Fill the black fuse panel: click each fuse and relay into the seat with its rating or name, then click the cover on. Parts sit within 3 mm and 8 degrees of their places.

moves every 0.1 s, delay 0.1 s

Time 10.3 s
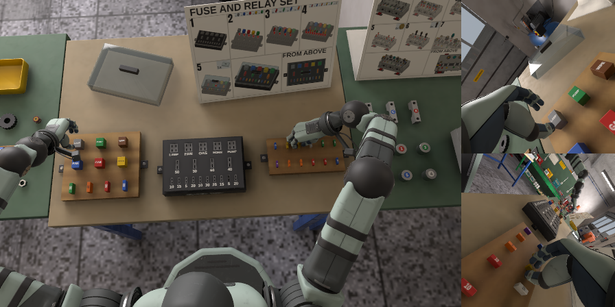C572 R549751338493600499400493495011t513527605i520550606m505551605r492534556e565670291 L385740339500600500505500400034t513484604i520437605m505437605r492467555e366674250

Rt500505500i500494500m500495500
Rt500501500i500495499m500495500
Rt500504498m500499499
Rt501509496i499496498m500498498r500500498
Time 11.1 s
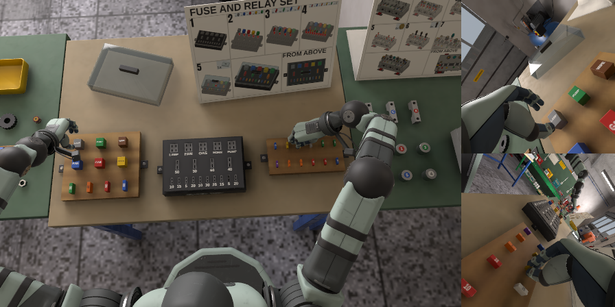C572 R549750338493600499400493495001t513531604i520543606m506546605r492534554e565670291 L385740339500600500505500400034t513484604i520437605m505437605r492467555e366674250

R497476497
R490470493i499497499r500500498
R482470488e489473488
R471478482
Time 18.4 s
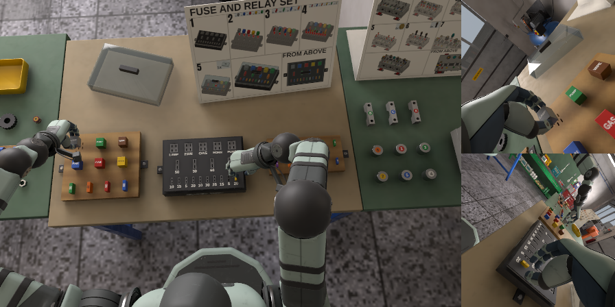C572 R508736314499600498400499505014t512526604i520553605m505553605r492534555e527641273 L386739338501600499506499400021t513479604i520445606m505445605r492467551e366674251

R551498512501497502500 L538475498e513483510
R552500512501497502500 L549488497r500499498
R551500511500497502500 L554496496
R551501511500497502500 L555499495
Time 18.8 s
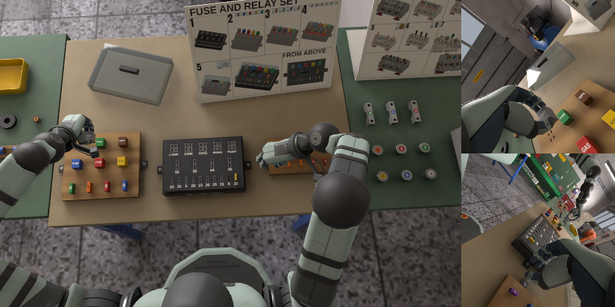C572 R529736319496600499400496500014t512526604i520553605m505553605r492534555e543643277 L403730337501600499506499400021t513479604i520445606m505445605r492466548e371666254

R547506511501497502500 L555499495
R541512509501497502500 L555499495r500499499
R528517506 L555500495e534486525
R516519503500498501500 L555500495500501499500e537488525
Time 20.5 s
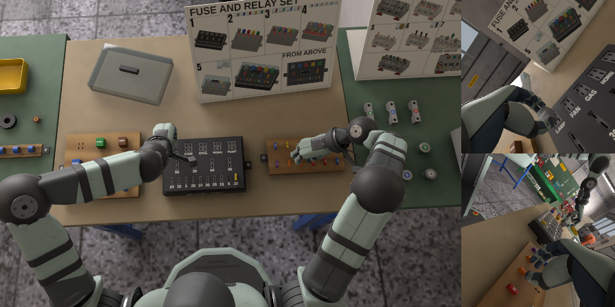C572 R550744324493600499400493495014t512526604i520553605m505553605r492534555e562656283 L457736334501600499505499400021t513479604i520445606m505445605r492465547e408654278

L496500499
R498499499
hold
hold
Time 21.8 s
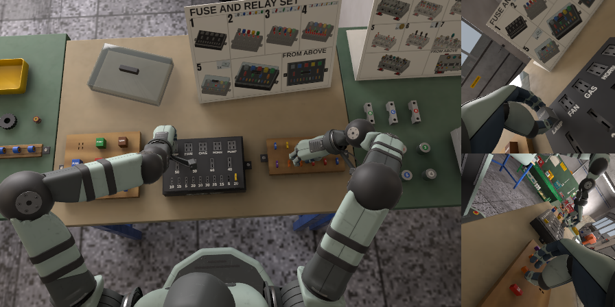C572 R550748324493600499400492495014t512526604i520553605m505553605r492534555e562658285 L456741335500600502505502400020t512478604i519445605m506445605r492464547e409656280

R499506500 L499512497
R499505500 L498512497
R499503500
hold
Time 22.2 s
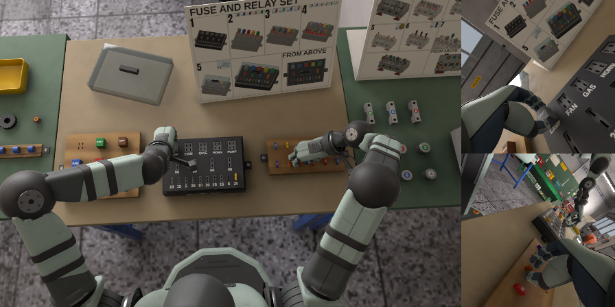C572 R550750324493600499400493495014t512526604i520553605m505553605r492534555e562659286 L456742335501600503505503400020t512477604i519445605m506445605r492464547e409657281

hold
hold
R500499500 L499503498t501488497i500507498m499507498
Rt500502500i500499500m500499500 L499498499t500499500i500501500m500501500
Rt500505500i500496500m500496500 L499498499t500501500i500499500m500499500
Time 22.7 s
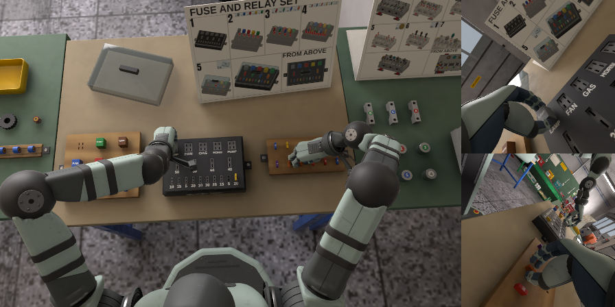C572 R550750324493600499400493495014t512526604i520553605m505553605r492534555e562659286 L456742335501600503505502400020t512477604i519444606m506444606r492464547e409657281

hold
Rt500505500i500496500m500496500 Lt500500499i500499500m500499500
Rt500505500i500496500m500496500 Li500499500m500499500
Ri500496500m500496500 Lt500504500i499495500m500495500
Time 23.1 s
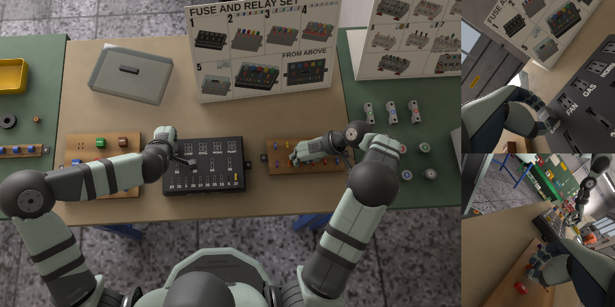C572 R550750324493600499400493495006t512530604i520549605m505549605r492534555e562659286 L456742335500600502505502400024t512480604i519442606m506443606r492464547e409656280

Rt501500500i500495500m500495500 L499499499t500505500i500495499m500495499r500501504
Rt500503499i499499500m500499500 Lt500503500i500497499m500497499r500503505
Rt501509497i499498499m500498498r500500499 Li501499500r500502506
Rt501512496r500500497 Lr500501505
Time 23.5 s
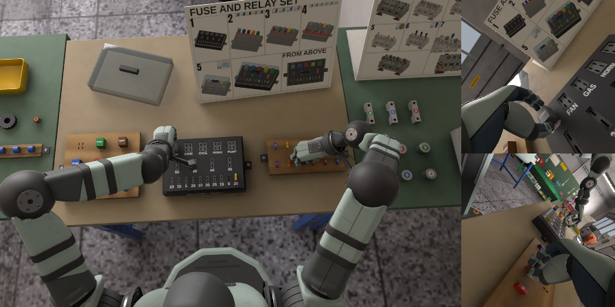C572 R550750324493600499400493495003t513530605i521546606m505546606r492534555e562659286 L456742335500600502505502400033t512483604i519438605m506438605r492465550e409656280

R499499499i499496498m500496498 L500498499t500501500i500499500m500499500
R499495499 L499493499r500500502
R499490498t501508497i499495498r500500498 L497487498r500500501
R499483498r500500498 L486485496
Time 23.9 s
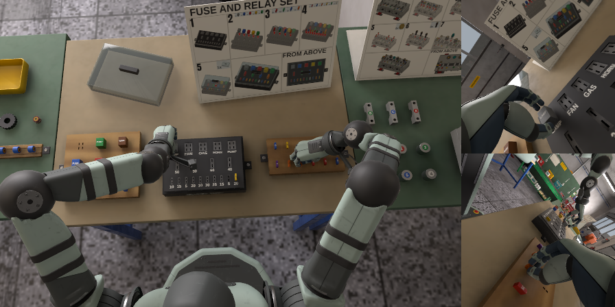C572 R550750325493600499400493495001t513533604i520547605m505547605r492534552e562659286 L456741335500600502505502400034t512484604i520438605m506438605r492466555e409656280

R496476497 L474487494
R488469496r500500498 L461492493e464504483
R478468494 L453496492e458509480
R465477491 L450499491499500500500e457512477
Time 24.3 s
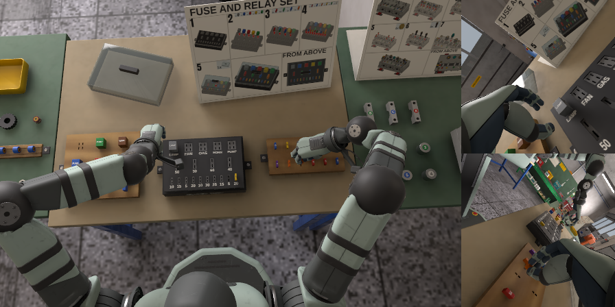C572 R548741324493600499400492495001t513533604i520547605m505547605r492534550e560653282 L446736333500600502505502400034t512484604i519437605m506437605r492466555e399654274

R455489489i499496499r500501498 L451500491
R450496487 L451500491
R450499487 L451500491
R451500487 L451499491
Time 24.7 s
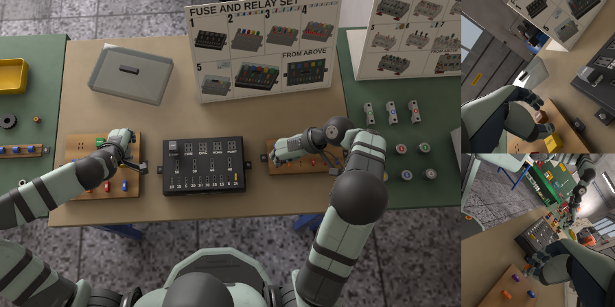C572 R531734320493600499400493495001t513533604i520547605m505547605r492535548e549645278 L426736330501600501505501400034t512484604i519437605m506437605r492466555e381660262

R451501487r500501499 L451499491
R452502488 L452499491499499501500
R455503489 L453500491
R463509491 L455502492e480529475
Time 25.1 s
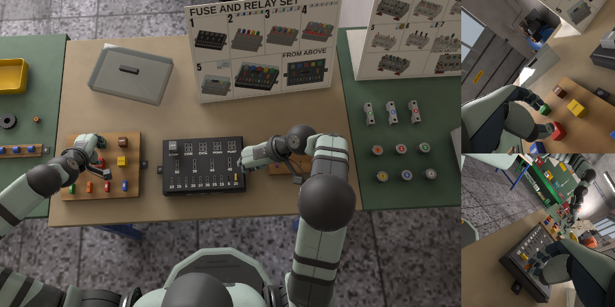C572 R509735315493600499400493495001t513533604i520547605m505547605r492536547e535642275 L405736326501600500505500400034t512484604i519437605m506437605r492466555e367669248

R473514492500500501500 L459506493
R485516495 L471511494
R495514498 L483514496
R500508499 L493509498
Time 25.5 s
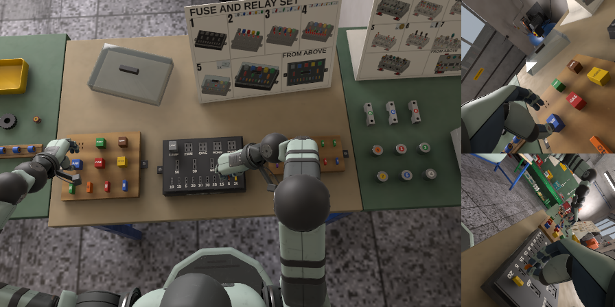C572 R497740313493600499400492495001t513533604i520547605m505547605r492536547e527644276 L388739323501600499506499400034t512484604i519437605m506437605r492466555e360681239

hold
hold
hold
hold
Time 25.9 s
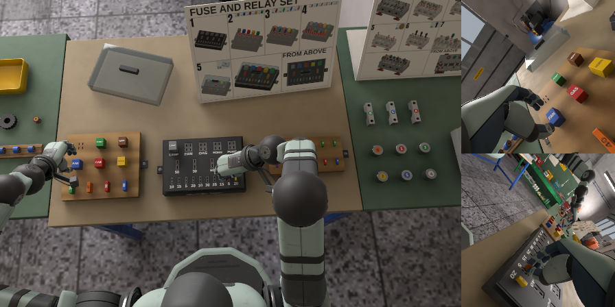C572 R496742313492600499400492495001t513533604i520547605m505547605r492536547e527645277 L386741323500600499506499400034t512484604i519437605m506437605r492466555e359683237

hold
R502500499 L503499499
R503500499 L503498499
hold
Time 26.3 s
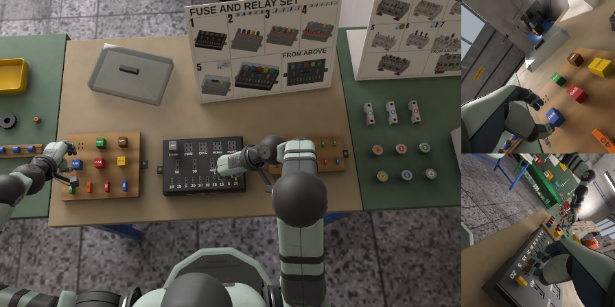C572 R497742313492600499400492495001t513533604i520547605m505547605r492536547e527645277 L386741323500600499506499400034t512484604i519437605m506437605r492466555e359683238

hold
L501499499
hold
R501500499t500512496i499494498m499493497 L502500499
R502501499500500502500t501517494i498491497m499491496 L502503499
R502502500m499491495 L502505499
R502504500499500501500t502517493 L501505499499500500500
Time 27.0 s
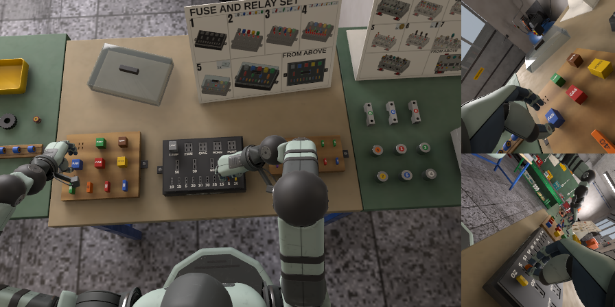C572 R497742313491600499401491495000t512533604i520546605m505546605r492536547e528645278 L386742323500600499506499400034t512484604i519437605m506437605r492466555e359683238

R501505499499500499500i498492496 L501505499
R501506498500500497500 L501505499
R501506498501500496500 L501504499
R502505499 L501502499
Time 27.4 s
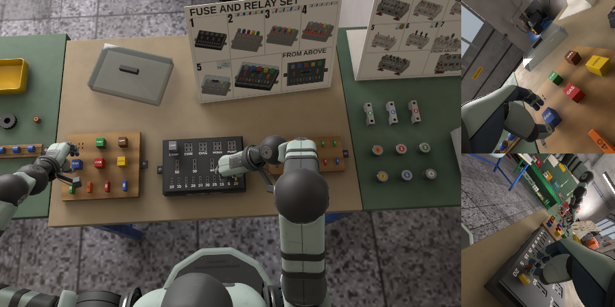C572 R497743313492600498400492495000t512533604i520546605m504546605r492536547e527646279 L386744323500600499506498400034t512484604i519437605m506437605r492466555e359683238

hold
R502504499499501499500
R502504499
hold
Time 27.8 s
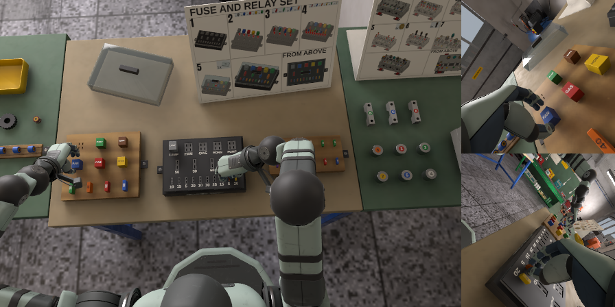C572 R497744313494600499400494495000t512533604i520546605m504546604r492536547e526646278 L387745323500600499506499400034t512484604i519437605m506437605r492466555e359683239

R502504499500500499500t502521491i498490496m500490495 L501500499
R502506499500500497500t503522490e491503502 L501503499
R502508499500500496500 L501505499
R502510498 L501506499
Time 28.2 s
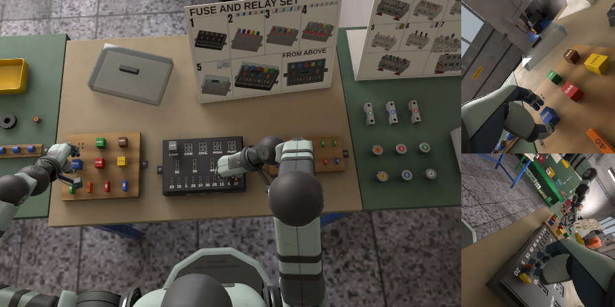C572 R497744313496600499400496495000t512533604i520546605m504546604r492536547e525646278 L387746323500600499506499400034t512484604i519437605m506437605r492466555e359683239

R503510499 L501504500
R504508499t503523490
hold
hold
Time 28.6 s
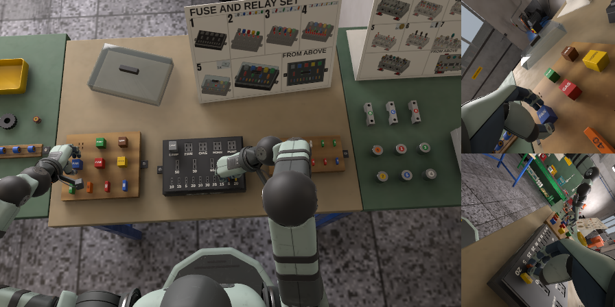C572 R497745313497600499400497495000t512534604i520546605m504546604r492536547e523646278 L386748323500600499506499400034t512484604i519437605m506437605r492466555e359684239

hold
hold
L502500500
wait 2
L501499500
hold
Rt502518492i498491496m500491496
R502503499t501507498i499497499m500497499
R500499499t500499500i500501500m499500500 Lt500499500i500501500m500501500
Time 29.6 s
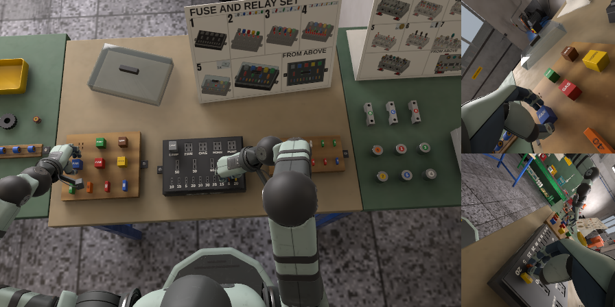C572 R497745313498600499400497495000t512534604i520546605m505546605r492536547e523646278 L387748323500600499506499400034t512484604i519437605m506437605r492466555e359684239

R500498499m500501500 Lt500496500i500504500m500504500
Ri500501500 Lm500505500
Rt500500499i500501500m500501500 Lt500496500i500504500m500505500
Rt500498500i500502500m500502500 Lt500497500i500504500m500505500
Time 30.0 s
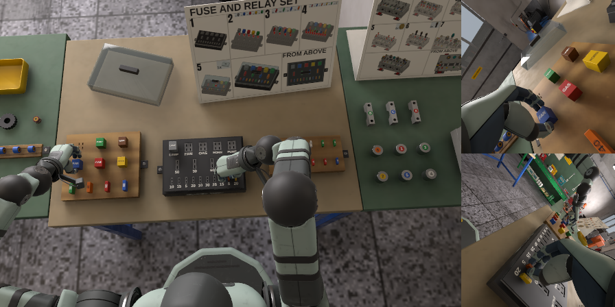C572 R497744313498600498400498495004t512532605i520548605m505548605r492536547e523646278 L387748323500600498506498400029t512481604i519440605m506440605r492466555e359684239

Li500504500m500505500
Lt500502500i500504500m499500500
Rt500498500r500499503 Li500504500m500499500
Rr500498505 Lt501496500i500501500m500502499
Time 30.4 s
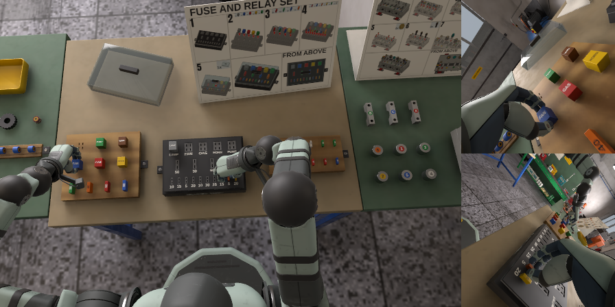C572 R497744313498600498400498495007t512530604i520550605m505550605r492536547e523645278 L387748323500600499506499400024t512481604i519444605m505444605r492466555e359684239

Rr500498505 Lt501491499i500502499m500505499r500500498
R501499499t500498500i500501500m501501500r500499504 L501499499t501486497i500504498m500507498
R501494499t501495500i500503500m501502500r500500503 L501495499i499506498r500500497
R503487499 L501490499i499507498m500507497
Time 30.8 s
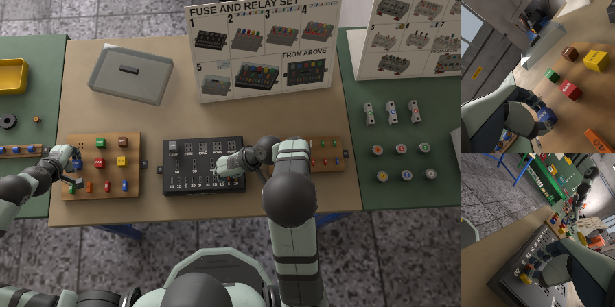C572 R497744313498600498400498495008t512529604i520550605m505550605r492534552e523645278 L387748323500600499506498400022t513479604i520444605m505445605r492466554e359684239

R511481500m500502500r500500502 L502482499m499507498r500500498
R521480502500500501500t500499500 L503475499r500500498
R535485505 L511467500i499506499r500500498
R545493507500500501500t500501500r500500501 L521464502
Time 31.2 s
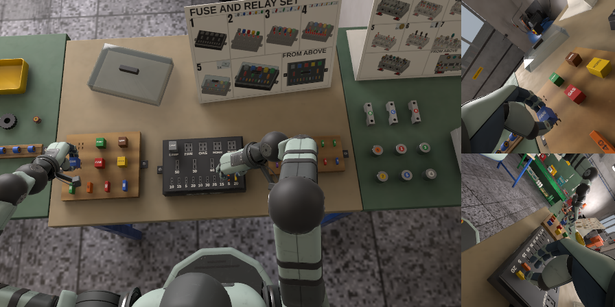C572 R501738313498600499400498495015t513525604i520553605m505552605r492534555e526642274 L387741323501600499506499400021t513479604i520445605m505445605r492466551e360681239

R550498508500500501500 L536473505r500499498
R551499508500500501500 L548485507500500500500
R551499508500500501500 L554495507e525472531
R551499508500500501500 L555498507i500506498r500499498
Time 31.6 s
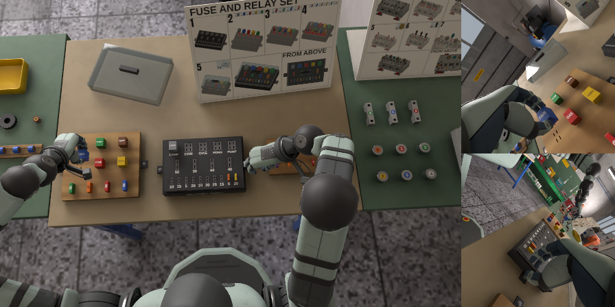C572 R520736317496600499400496495014t513526604i520553605m505553605r492534555e540643276 L400730325500600499506499400021t513479604i519445605m505445605r492465549e366669245

R551499507 L556500507
R551499507501500501500 L556499507
R550500507 L555499507
R549500507500500501500 L554499507
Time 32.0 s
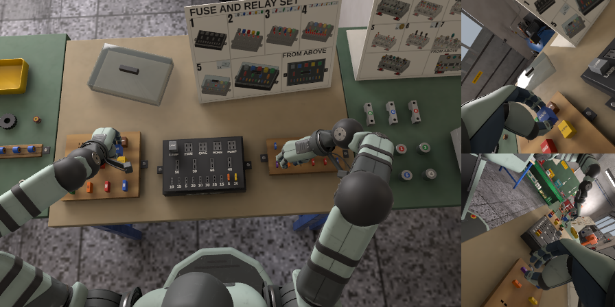C572 R542736320495600499400495495014t513526604i520553605m505553605r492534556e555647278 L423730329500600499506499400021t513479604i520445605m505445605r492464547e381658259

R549499508 L554500507e544489531
R549501508 L553500507
R545505507500500501500 L552500507
R540511506 L551502506
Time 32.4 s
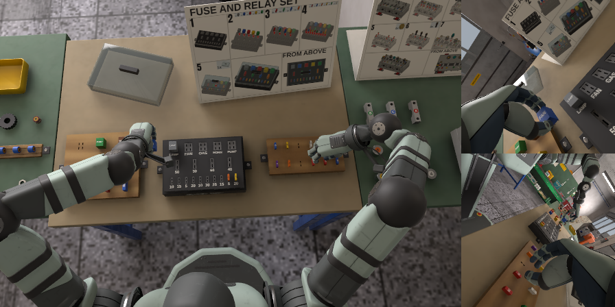C572 R563736324494600499400493495014t513526604i520553605m505553605r492534556e572656277 L446730333500600499506499400021t513479604i520445605m505445605r492464547e399652271

R529516504 L543507505
R515519502 L531513504
R503512500 L516516502501500499500
R498504499 L506515500
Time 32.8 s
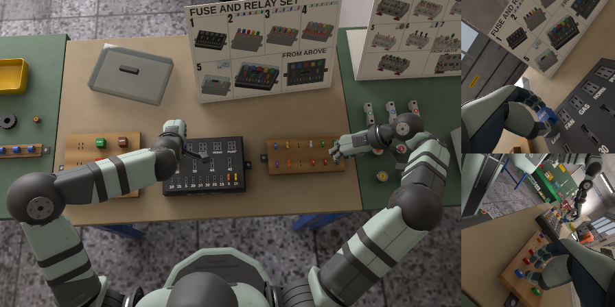C572 R576743326492600498400492495014t513526604i520553605m505553605r492534556e583667277 L465733335500600499506499400021t513479604i520445605m505445605r492464547e417652279

R498499499501500500500 L501509499
Lt500487497i499505499r500499500
R500499498
hold
